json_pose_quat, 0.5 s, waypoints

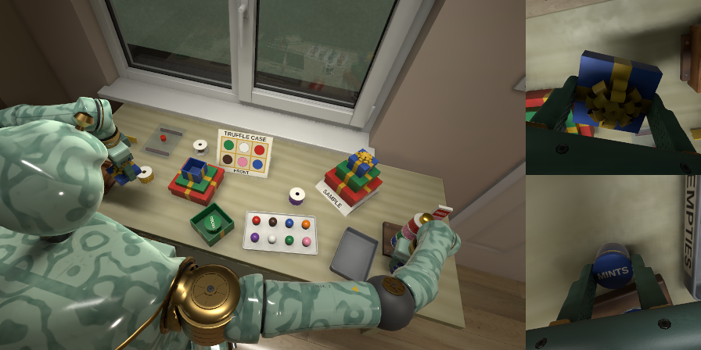R 413 -704 31, 0 0 -100, 21 98 0, 37. L 400 174 190, -1 0 -100, 41 91 -1, 70. Base. Camera 11 -327 853, 60 12 -79, 27 -96 6
{"right": {"position": [0.413, -0.704, 0.031], "rotation": [0.001, -0.105, -0.994, 0.000], "gripper": 0.037}, "left": {"position": [0.400, 0.174, 0.190], "rotation": [0.004, -0.208, -0.978, 0.002], "gripper": 0.070}, "base": [0.000, 0.000, 0.000]}

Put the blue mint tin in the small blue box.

{"right": {"position": [0.413, -0.702, 0.106], "rotation": [0.001, -0.078, -0.997, 0.000], "gripper": 0.034}, "left": {"gripper": 0.069}}
